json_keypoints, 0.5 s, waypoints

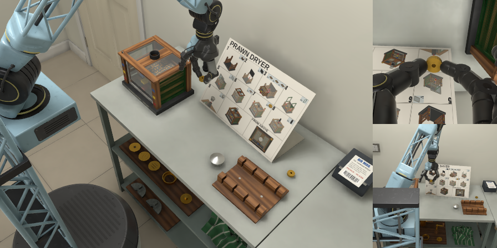R 634 -233 205, 0 0 -100, 13 99 0, 19, tips 0 -24 175, 30 94 177, 0 18 176, -30 95 176. Camera -138 -921 1066, 47 48 -74, 71 -71 0
{"arm": {"points": [633.5, -233.5, 324.5, 631.0, -252.6, 204.5, 636.1, -214.2, 204.6], "thumb": [0.0, -23.6, 174.7], "index": [30.3, 94.1, 176.7], "middle": [0.0, 18.3, 175.8], "ring": [-30.3, 95.3, 176.4]}}

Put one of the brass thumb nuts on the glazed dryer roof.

{"arm": {"points": [678.8, -118.6, 345.5, 679.8, -130.6, 225.5, 677.8, -107.0, 225.4], "thumb": [0.0, -7.9, 169.2], "index": [30.3, 94.0, 176.7], "middle": [0.0, -4.4, 166.4], "ring": [-30.3, 95.2, 176.4]}}
